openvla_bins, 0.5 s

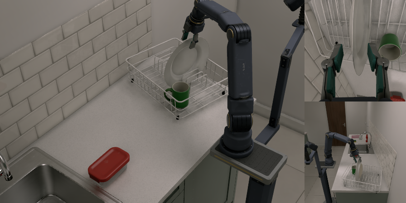R 160 -265 2053, -17 57 80, 57 72 -39, 44. Camera 1394, -3 -77 -64

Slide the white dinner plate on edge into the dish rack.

133 92 87 128 129 127 223
